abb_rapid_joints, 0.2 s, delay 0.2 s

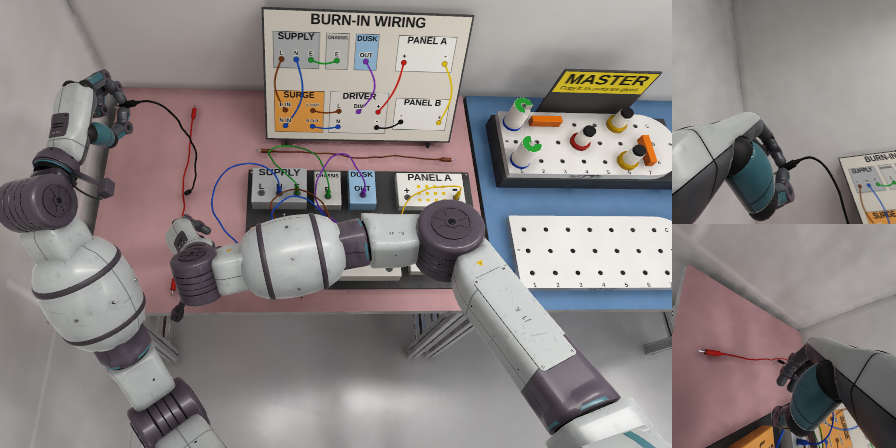R joints 86 -3 -93 82 30 -86 48, 686 274 138, 26 -42 -87, 85 52 0, 33, tips 22 31 153, 34 84 155, 9 85 154. L joints 52 23 10 93 54 -65 -1, 854 352 435, 55 -51 -66, -78 -3 -63, 0, tips 25 -45 133, 27 -69 135, 9 -56 79. Torso joints 552. Base. Camera 216 198 1201, 38 -18 -91, -28 -96 7
T_ROB_R: MoveAbsJ [86.4,-3.5,-92.8,82.3,29.9,-86.0,48.4], vmax, fine, tool0;
T_ROB_R: g_MoveTo 32.9;
T_ROB_R: Set_thumb [21.7,31.4,152.8];
T_ROB_R: Set_index [33.5,84.4,154.7];
T_ROB_R: Set_middle [8.9,85.1,154.2];
T_ROB_L: MoveAbsJ [52.4,22.7,10.5,93.2,54.1,-64.8,-0.8], vmax, fine, tool0;
T_ROB_L: g_MoveTo 0.0;
T_ROB_L: Set_thumb [25.4,-44.7,132.7];
T_ROB_L: Set_index [27.3,-69.3,134.9];
T_ROB_L: Set_middle [8.7,-56.0,78.8];
Set_torso [552.0];
Set_base [0.0,0.0,0.0];

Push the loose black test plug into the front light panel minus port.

T_ROB_R: MoveAbsJ [86.3,-3.5,-92.8,82.3,29.9,-85.9,48.4], vmax, fine, tool0;
T_ROB_R: g_MoveTo 33.2;
T_ROB_R: Set_thumb [21.8,31.1,152.8];
T_ROB_R: Set_index [33.5,84.5,154.7];
T_ROB_R: Set_middle [8.9,85.1,154.1];
T_ROB_L: MoveAbsJ [52.4,22.7,10.5,93.1,54.1,-64.7,-0.8], vmax, fine, tool0;
T_ROB_L: Set_thumb [27.8,-54.2,128.5];
T_ROB_L: Set_index [29.4,-57.6,128.1];
T_ROB_L: Set_middle [8.7,-56.1,78.8];
